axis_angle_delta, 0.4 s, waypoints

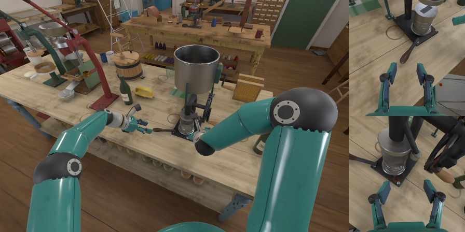R 518 -307 107, 68 -32 -66, -18 -95 27, 79. L 657 -83 89, 9 -71 -70, -99 -13 1, 49. Camera 137 -30 697, 65 -26 -72, -37 -93 0

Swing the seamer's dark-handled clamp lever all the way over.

right position: -1.1 -2.3 2.7; rotation: -0.20 0.49 0.85 17.0; gripper: 6.7
left position: 0.6 -0.9 -1.0; rotation: 0.82 -0.46 0.34 0.7
